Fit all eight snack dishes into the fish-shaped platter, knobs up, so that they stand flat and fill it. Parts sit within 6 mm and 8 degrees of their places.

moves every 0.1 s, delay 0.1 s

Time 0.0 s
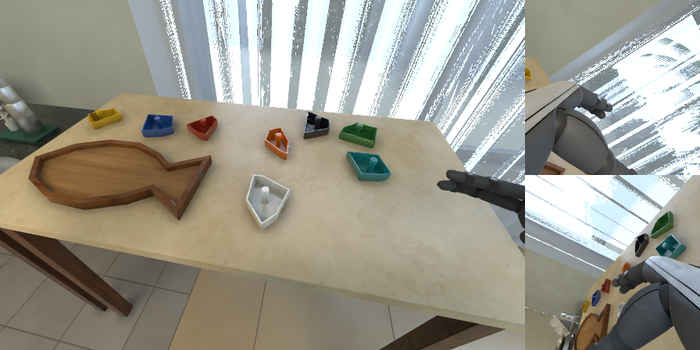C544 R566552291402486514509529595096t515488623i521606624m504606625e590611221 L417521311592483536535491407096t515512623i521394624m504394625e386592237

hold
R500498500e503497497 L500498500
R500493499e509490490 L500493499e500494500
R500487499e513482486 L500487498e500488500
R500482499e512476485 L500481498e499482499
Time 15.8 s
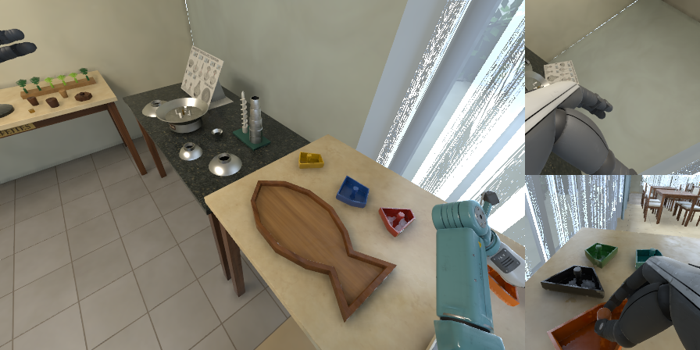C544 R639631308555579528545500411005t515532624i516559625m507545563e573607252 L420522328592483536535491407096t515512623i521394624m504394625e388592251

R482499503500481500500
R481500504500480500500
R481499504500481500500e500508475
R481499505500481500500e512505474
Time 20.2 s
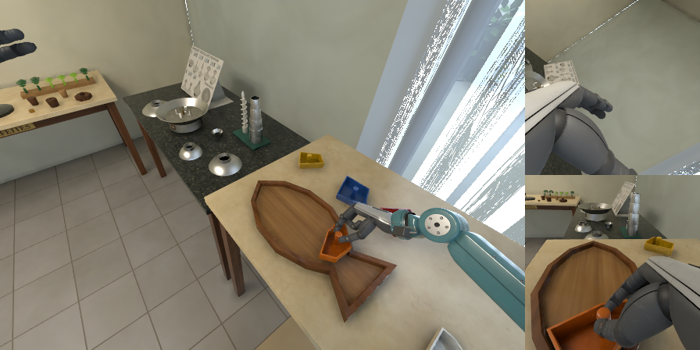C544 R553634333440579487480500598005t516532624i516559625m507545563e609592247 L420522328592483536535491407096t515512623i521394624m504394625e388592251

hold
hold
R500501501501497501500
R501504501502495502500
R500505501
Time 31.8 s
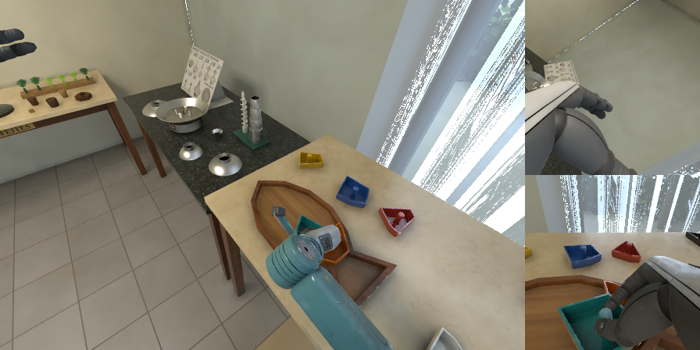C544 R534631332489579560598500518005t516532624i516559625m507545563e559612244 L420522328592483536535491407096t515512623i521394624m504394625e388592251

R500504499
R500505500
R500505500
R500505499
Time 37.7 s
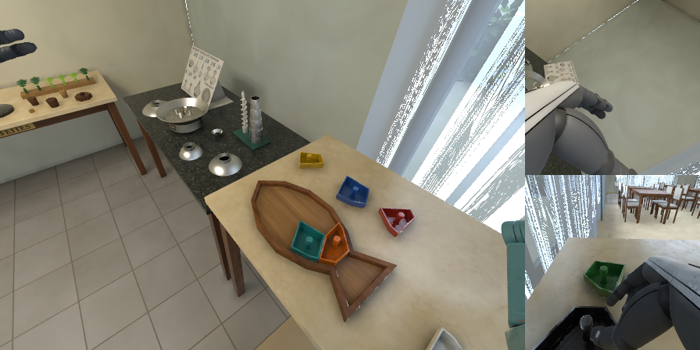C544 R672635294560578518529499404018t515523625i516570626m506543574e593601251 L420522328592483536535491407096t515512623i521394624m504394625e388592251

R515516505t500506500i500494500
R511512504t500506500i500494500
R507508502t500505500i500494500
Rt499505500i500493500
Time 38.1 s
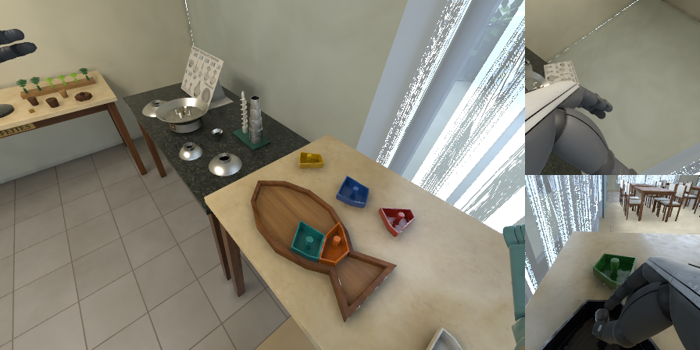C544 R677641296559579518530500404008t516530625i516562626m506543574e596597254 L420522328592483536535491407096t515512623i521394624m504394625e388592251

Ri500498500
Rt501506498i501493498
Rt501512496i502489495m500500497
Rt502515495i503484494
Ri502486495m500500497
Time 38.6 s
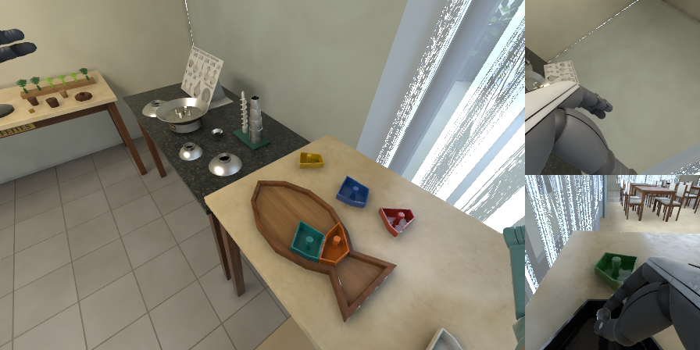C544 R677642296559579519530500404005t515532625i516560626m506543574e597596255 L420522328592483536535491407096t515512623i521394624m504394625e388592251

Rt501515495i502485495m500500497
Rm500500497
Rm500500497
hold
R500499500m500500497
R500493500
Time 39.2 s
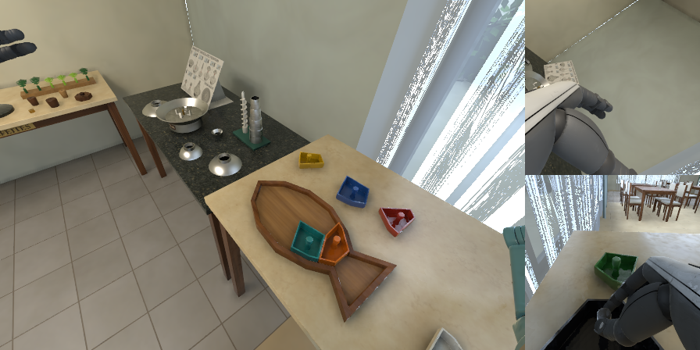C544 R677642296559579519530500405004t515532624i516559626m506544568e597596255 L420522328592483536535491407096t515512623i521394624m504394625e388592251

R500485501
R496473501500497500500m500500497
R491464501500493500500
R485467501500487500500
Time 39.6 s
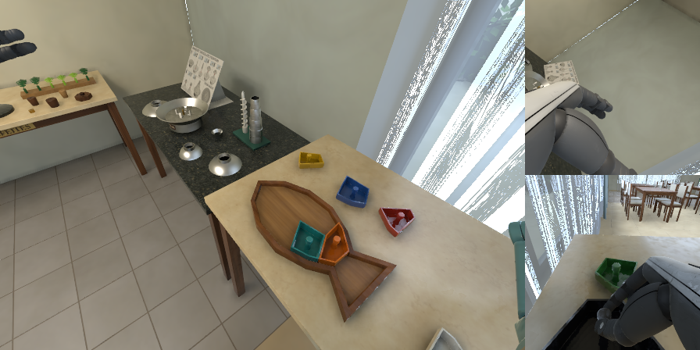C544 R677636296559579520531500405004t515533624i516559626m506544566e596597254 L420522328592483536535491407096t515512623i521394624m504394625e388592251

R481476501500483499500t503515496m500501498e494518472
R479485501500481499500e495517469
R479490502500481500500
R479494503500481500500
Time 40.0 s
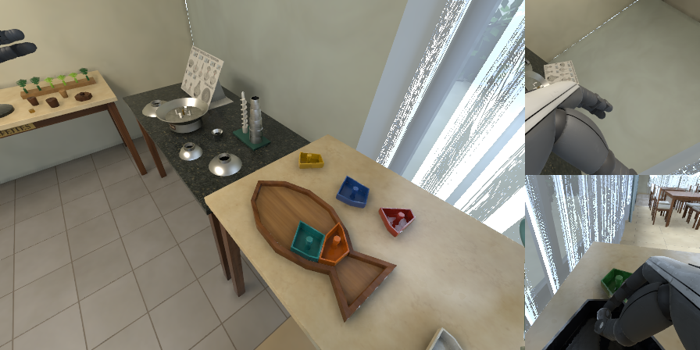C544 R670626297554578530549500413004t515532624i516559626m506544563e594605243 L420522328592483536535491407096t515512623i521394624m504394625e388592251

R478497503500481500500
R477498503500481500500
R476499502500481500500
R477499503500481500500
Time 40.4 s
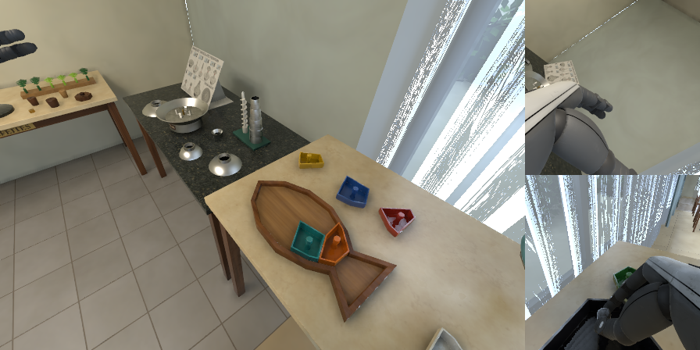C544 R659624299542579545573500432005t515532625i516559626m506545562e591610231 L420522328592483536535491407096t515512623i521394624m504394625e388592251

R477500503500481500500e500504472
R477500503501481500500
R476500503501481501500
R477499503500481501500
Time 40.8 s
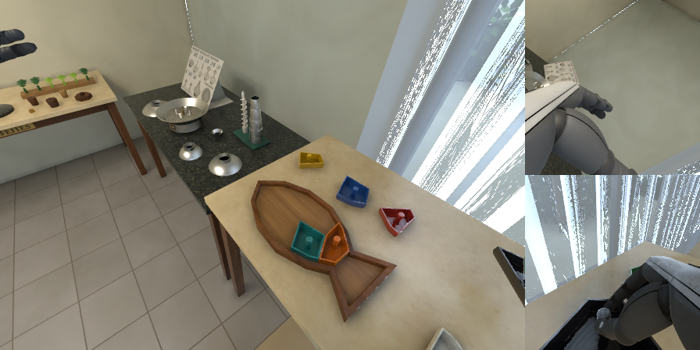C544 R649624300528578555589500455005t515532625i516559626m506545562e590612220 L420522328592483536535491407096t515512623i521394624m504394625e388592251

R477499503500481500500
R477500503500481500500
R477500504500481500500e508494477
R477499504500481500500
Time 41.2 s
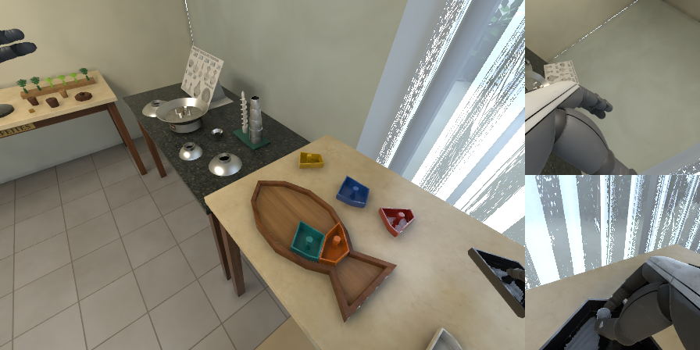C544 R638623302512579561598500481005t515532625i516559626m506545562e590611210 L420522328592483536535491407096t515512623i521394624m504394625e388592251

R476500504500481500500
R476500504500480501500
R477499504500480501500
R478499504501481500500
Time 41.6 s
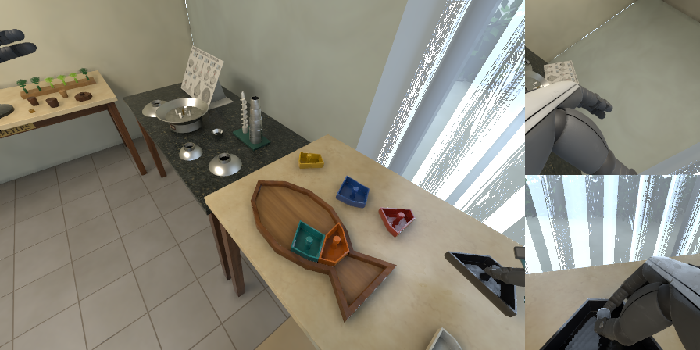C544 R629624304497579561600500506005t515532625i516559626m506545562e594608202 L420522328592483536535491407096t515512623i521394624m504394625e388592251

R477500504501481500500
R476500504500481500500e518487490
R477499505500481500500e520485493
R477499505500481501500
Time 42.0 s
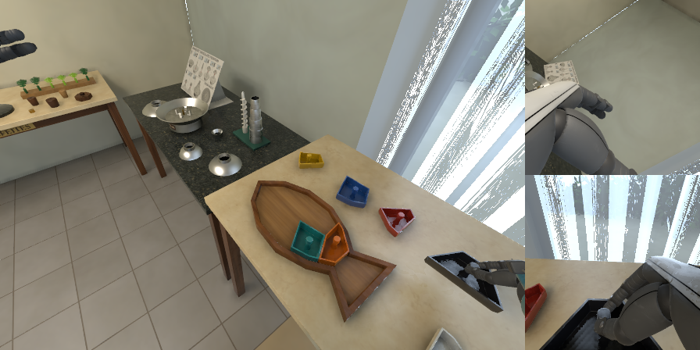C544 R617623305478579558593500537005t515532625i516559626m506545562e600604197 L420522328592483536535491407096t515512623i521394624m504394625e388592251

R477499505500481501500
R476500505500481500500
R476500505500481500500
R477499505500481500500
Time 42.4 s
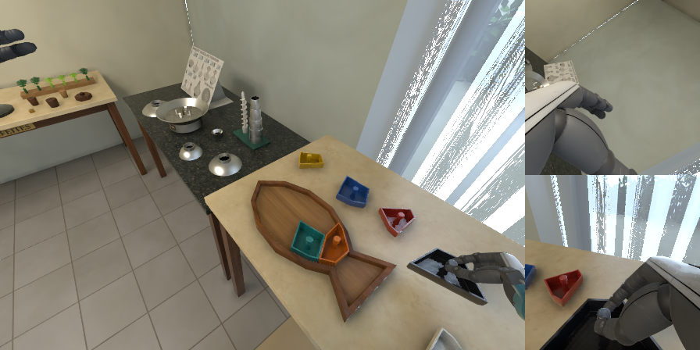C544 R608623307464579550581500558005t515532625i516559626m506545562e607598196 L420522328592483536535491407096t515512623i521394624m504394625e388592251

R477499505500480500500
R476499506500480501500
R476499506500481501500
R476500506500481500500
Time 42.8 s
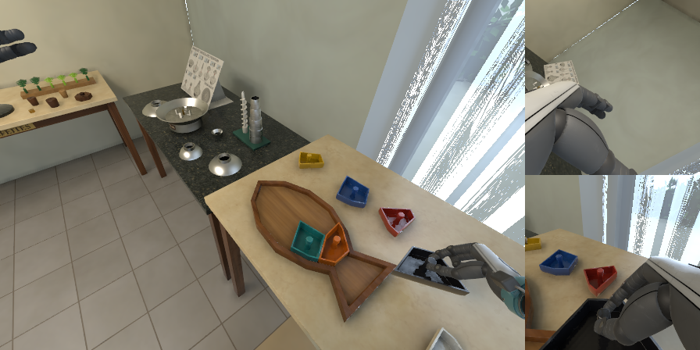C544 R596624309450579536559500581005t515532625i516559626m506545562e616591199 L420522328592483536535491407096t515512623i521394624m504394625e388592251

R476500506500481500500
R476499506500481500500
R476499506500481500500
R476499506500481500500
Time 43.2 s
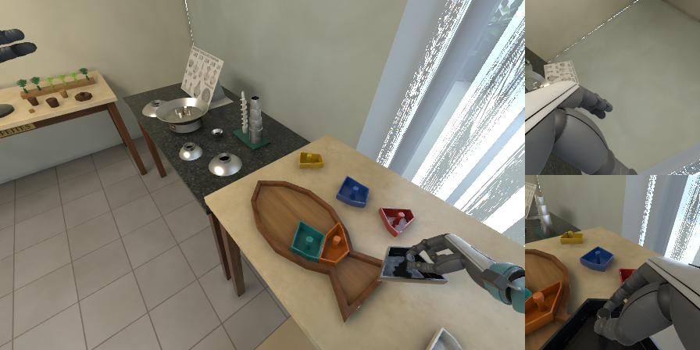C544 R585624311442579521534500594005t515532625i516559626m506545562e622586207 L420522328592483536535491407096t515512623i521394624m504394625e388592251

R475499506500481501500
R475500505500481501500
R475501505500481500500
R476502506500481500500
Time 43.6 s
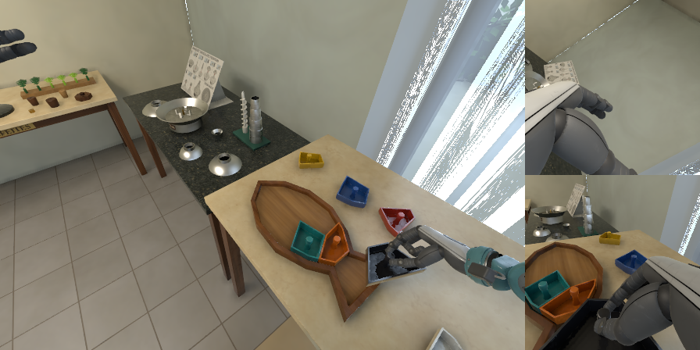C544 R574624313438579504507500600005t515532625i516559626m506545562e622586217 L420522328592483536535491407096t515512623i521394624m504394625e388592251

R478504506500481500500
R480507505500482500500
R483509504500485500500
R489512503500490500500
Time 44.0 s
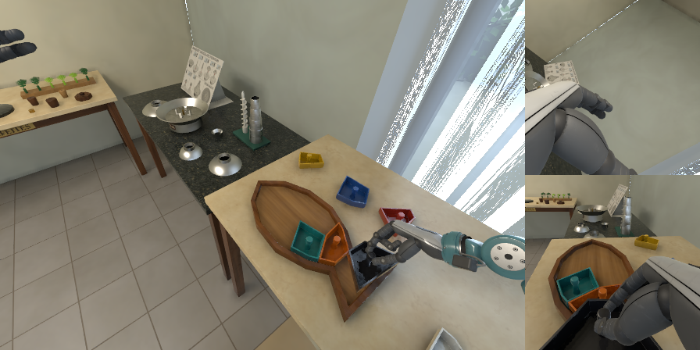C544 R565626314440579487480501598005t515532625i516559626m506545562e618590228 L420522328592483536535491407096t515512623i521394624m504394625e388592251

R495513501500495500500
R499509500
hold
hold
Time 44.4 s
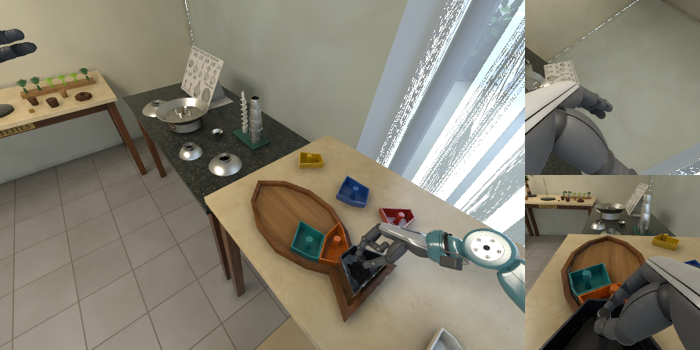C544 R562630315441579481470501595005t515532625i516559626m506545562e615592231 L420522328592483536535491407096t515512623i521394624m504394625e388592251

R500499500
hold
R501501499
R501502498500499500500
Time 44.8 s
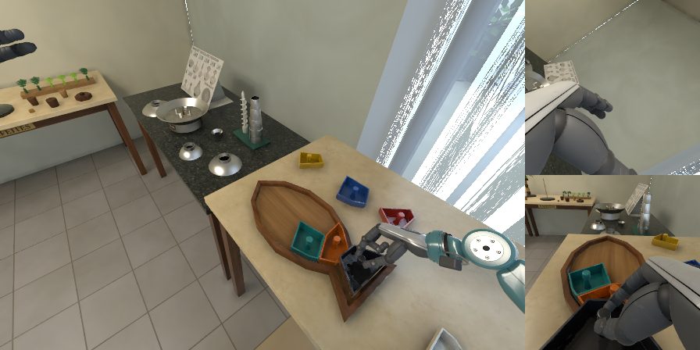C544 R562630315441579481470501595005t515532625i516559626m506545562e615592231 L420522328592483536535491407096t515512623i521394624m504394625e388592251

R501504498
R500504499
R500505500
R500505500
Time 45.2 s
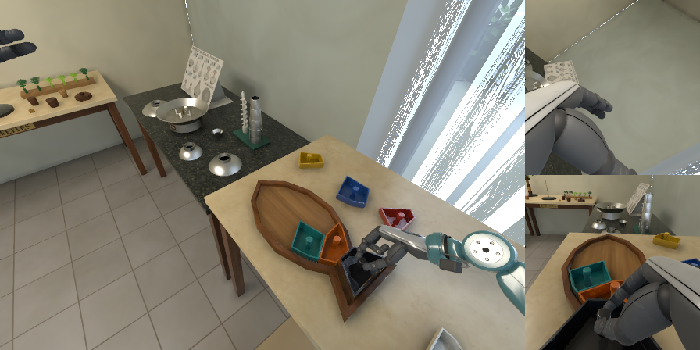C544 R562632314441579481469500595005t515532625i516559626m506545562e615593231 L420522328592483536535491407096t515512623i521394624m504394625e388592251

R500505500
R500505500
R500505500
R500505499
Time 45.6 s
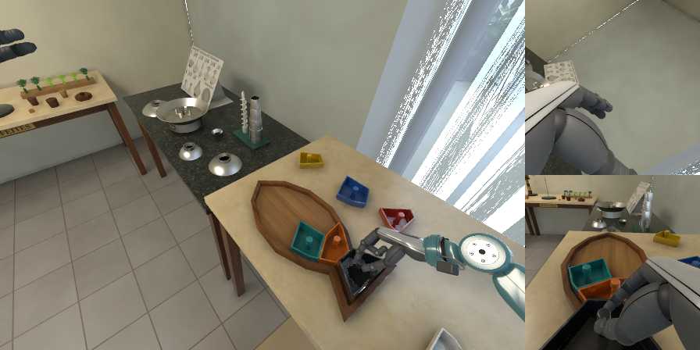C544 R562634314441579481469500595005t515532625i516559626m506545562e614593231 L420522328592483536535491407096t515512623i521394624m504394625e388592251

R500505499
R500505500
R500505501
R500505500
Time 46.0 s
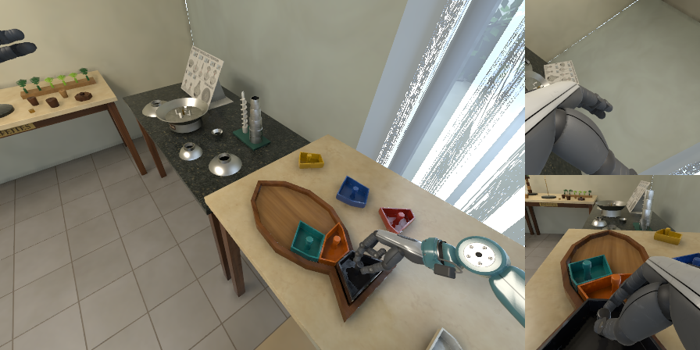C544 R562637314441579481469501595005t515532625i516559626m506545562e613594231 L420522328592483536535491407096t515512623i521394624m504394625e388592251

R500505500
R500504500
R500502500
R500501500
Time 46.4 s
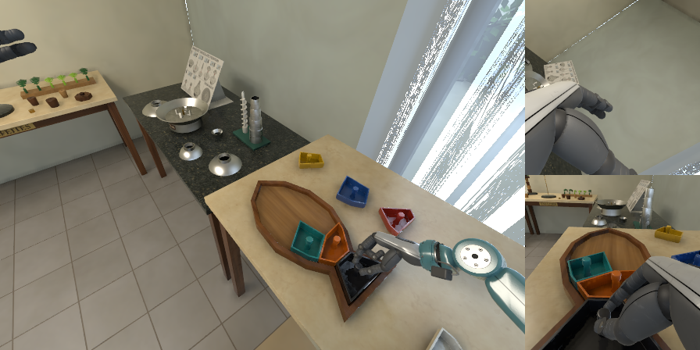C544 R562639314441579481469500595005t515532625i516559626m506545562e613595231 L420522328592483536535491407096t515512623i521394624m504394625e388592251

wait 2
Rt501508498i501493498
R500500500t499500500i500500501
R500499500t500499500i500501500
R500498500t500498500i500501500
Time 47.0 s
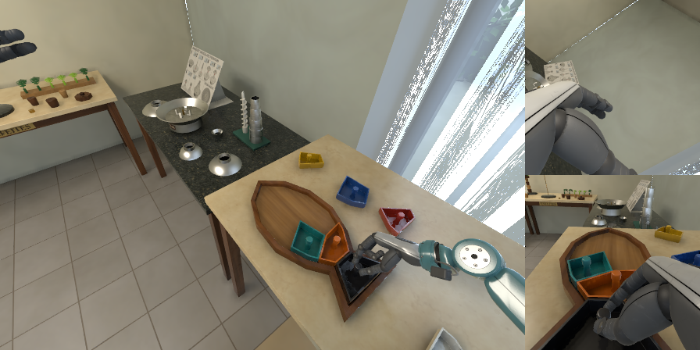C544 R562639314441579481469500595006t516532625i515560626m506545562e613595231 L420522328592483536535491407096t515512623i521394624m504394625e388592251

R500497500t500498500i500502499
R500495500t500497499i499502499
R500491500t500493499i499508499m500499504
R502486499500501500500t500492500i500510500
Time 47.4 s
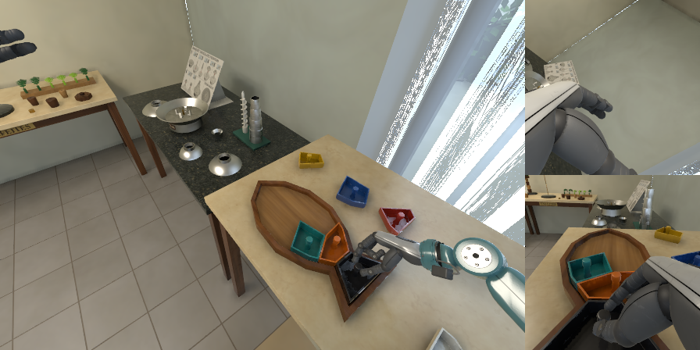C544 R562638314441579481470501595009t515530625i515562626m506545562e613595231 L420522328592483536535491407096t515512623i521394624m504394625e388592251

R510480496500505500500m500499508
R520478491500510500500t500497500m500500504
R532483485500514500500i500501500m500500506
R541491481500517501500m500500505
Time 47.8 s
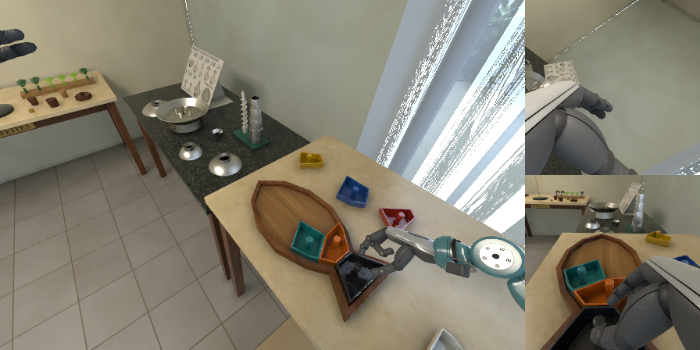C544 R566630313440579485477500597021t515522625i515572626m506544569e618591226 L420522328592483536535491407096t515512623i521394624m504394625e388592251

R545497479500519501500m500500502
R546499478500520500500m500500502
R547500478500520500500
R547501478500519500500
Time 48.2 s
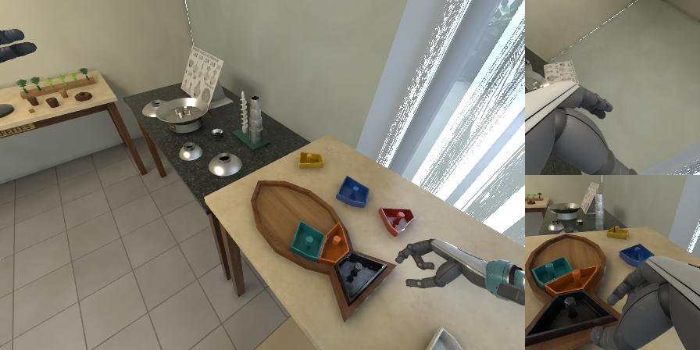C544 R584628305438579502504500600021t515522624i515572626m506543573e626580209 L420522328592483536535491407096t515512623i521394624m504394625e388592251

R547501478500519500500
R546501478500519500500
R545501479500519500500
R546501479500519500500
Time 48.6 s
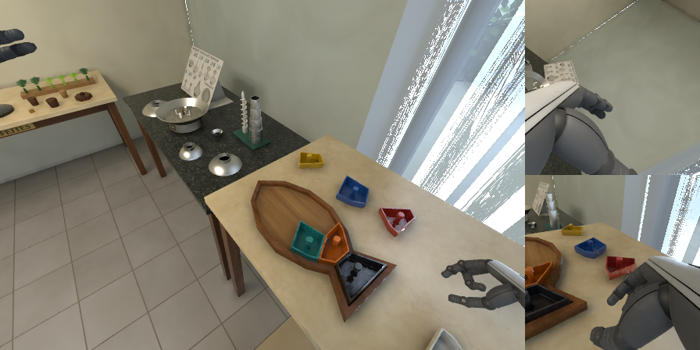C544 R604627297441578520531500595021t515522624i515572626m506543574e630565197 L420522328592483536535491407096t515512623i521394624m504394625e388592251

R547501477499520500500
R547501477499520500500e482511469
R547501478500519500500e479518472
R546501478500519500500e482514478
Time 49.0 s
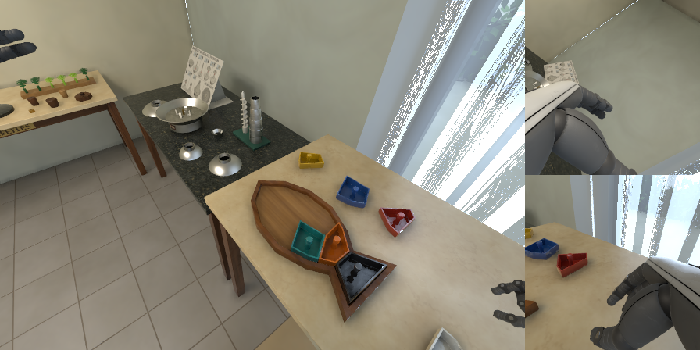C544 R622627289447578534554500584021t515522624i515572626m506543574e625564184 L420522328592483536535491407096t515512623i521394624m504394625e388592251

R546501478500520500500e486508483
R546501479500520500500e489506487
R546501479500520500500e490507490
R545501479500519500500
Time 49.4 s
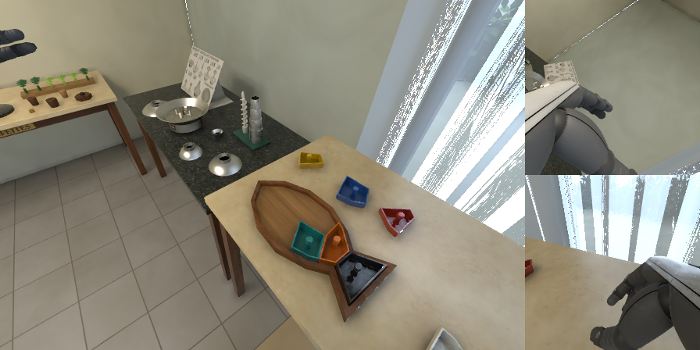C544 R644627280460578549578500563021t515522624i515572626m506543574e619569177 L420522328592483536535491407096t515512623i521394624m504394625e388592251

R545500479500519499500
R545500479500520499500
R546500480500520500500
R545501480500520500500
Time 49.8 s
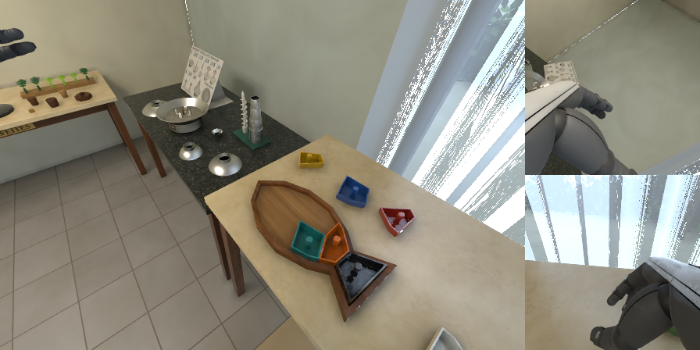C544 R662627272474578557591500542021t515522624i515572626m506543574e615573174 L420521328592483536535491407096t515512623i521394624m504394625e387592251

R544502481500519500500
R543503481500519500500
R538506483500518499500
R531511486499516499500
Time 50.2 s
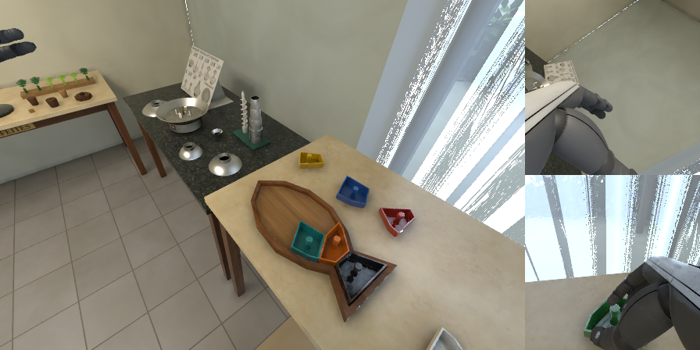C544 R681628264490577563599500515021t515522624i515572626m506543574e613579178 L420521328592483536535491407096t515512623i521394624m504394625e387592251

R520514492499511500500
R511513496500506500500
R504509498
hold
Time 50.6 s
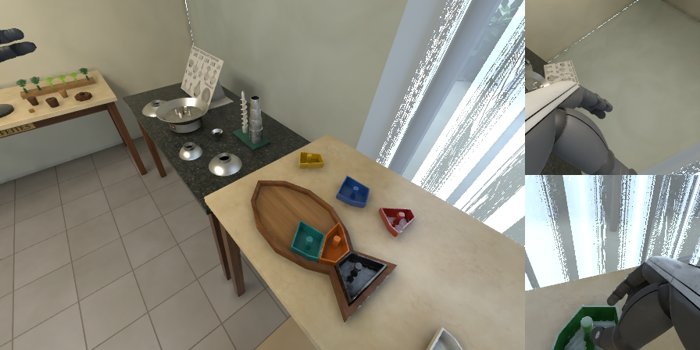C544 R693632259502578563600501495021t515522624i515572626m506543574e613585183 L420521328592483536535491407096t515512623i521394624m504394625e387592251

hold
hold
R501505507t500505500i500495500e503500505
R501511513
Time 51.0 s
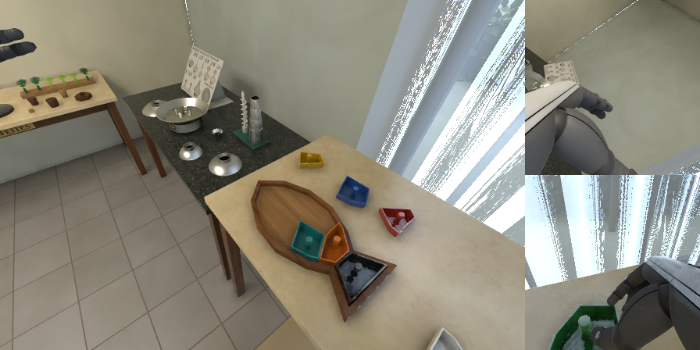C544 R694634259503578563600500494021t515522624i515572626m506543574e613585183 L420521328592483536535491407096t515512623i521394624m504394625e388592251

R501515517i500495500
R501516517t500504500i500494500
R500512513t500503500i500495500
R500508507t500504500i500494500
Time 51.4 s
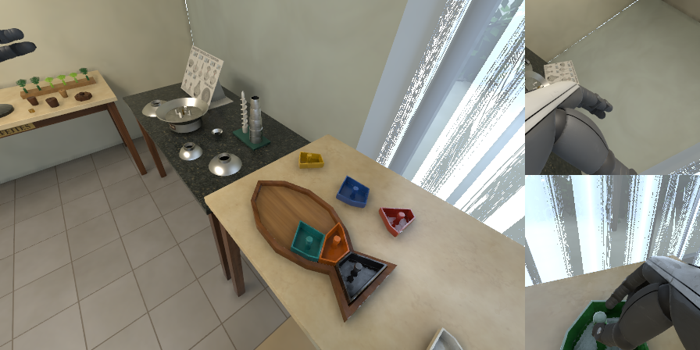C544 R694640266503578563600500495012t515528624i515565626m506543574e614588189 L420521328592483536535491407096t515512623i521394624m504394625e387592251

R500504503t499504500i500494500
R500501501t500504500i501494500
Rt500499500i501494500
Rt501503499i501495498
